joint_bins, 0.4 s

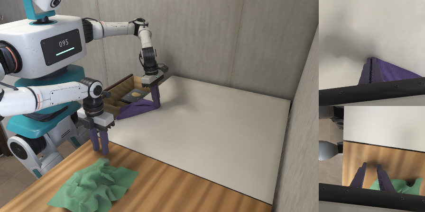R joints 93 41 -107 120 -96 76 -3, 368 -148 818, 0 0 -100, 99 -12 0, 35. L joints 84 59 -98 118 -107 75 55, 433 245 816, 16 -2 -99, -12 -99 0, 4. Torso joints 322. Base. Camera 841 -700 1417, -33 79 -51, 92 38 -1

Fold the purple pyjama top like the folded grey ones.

128 128 128 128 128 128 128 69 128 128 128 128 128 128 128 5 128 128 128 128
